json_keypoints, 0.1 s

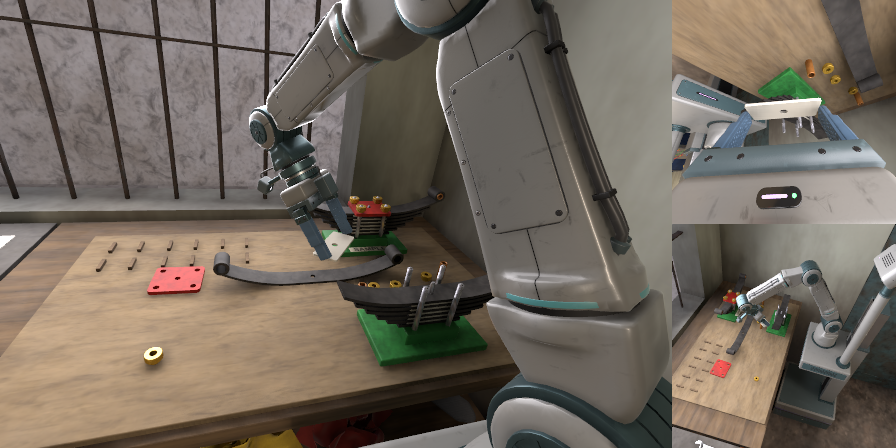R 457 99 182, -35 -47 -81, 81 -59 0, 97. Base. Camera -32 256 462, 86 -27 -44, -25 -96 11
{"arm": {"points": [498.0, 155.8, 279.2, 409.3, 133.7, 181.9, 503.8, 64.7, 181.8]}, "base": [0.0, 0.0, 0.000]}

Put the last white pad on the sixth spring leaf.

{"arm": {"points": [491.3, 114.5, 287.1, 401.5, 106.6, 189.8, 479.8, 25.1, 189.7]}}
